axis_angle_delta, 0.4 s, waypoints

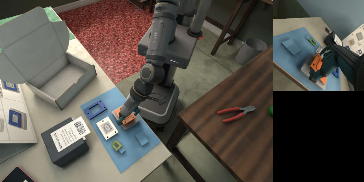R 583 46 35, 0 -1 -100, 87 -48 0, 37, tips 13 5 97, 12 73 97, 5 37 62. Base. Camera 824 176 604, -54 -22 -81, -41 91 2

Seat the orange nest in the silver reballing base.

position: 0.0 0.0 0.0; rotation: 0.73 -0.12 -0.67 0.8; gripper: 3.5; thumb: 0.0 0.0 0.1; index: 0.0 -0.2 -0.2; middle: 0.0 0.0 -0.3
